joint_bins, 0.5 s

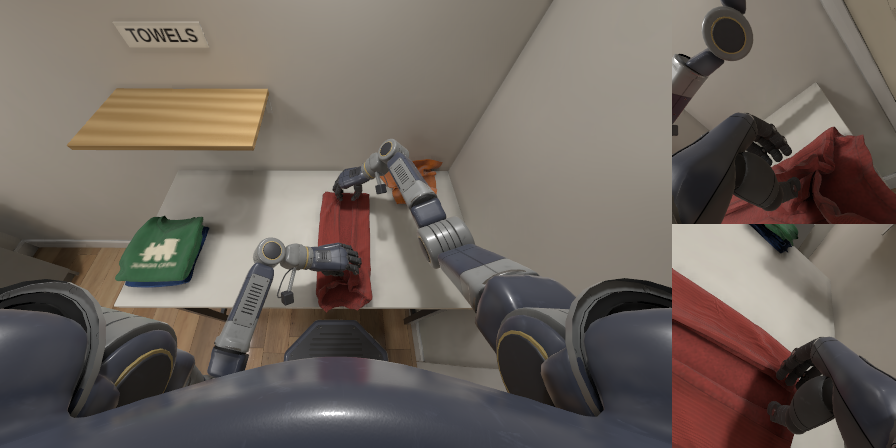R joints 3 51 -25 33 60 -73 -83, 591 -42 36, 1 5 -100, 9 99 5, 29, tips 15 25 124, 21 69 125, 4 69 125, -13 69 122, -27 71 109. L joints -12 -10 -1 100 62 -74 -82, 305 -34 60, 3 -44 -90, -7 90 -44, 29, tips 15 -25 124, 21 -68 125, 4 -69 125, -13 -69 122, -28 -71 109. Torso joints 630. Base. Head 0 60. Camera 100 0 695, 50 0 -87, 0 -100 0

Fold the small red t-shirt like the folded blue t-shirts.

147 98 126 186 129 133 172 76 128 128 128 128 128 128 128 128 128 128 128 128 128 128 128 137 118 136 151 124 132 155 76 128 128 128 128 128 128 128 128 128 128 128 128 128 128 128 128 128 128 128 128 128
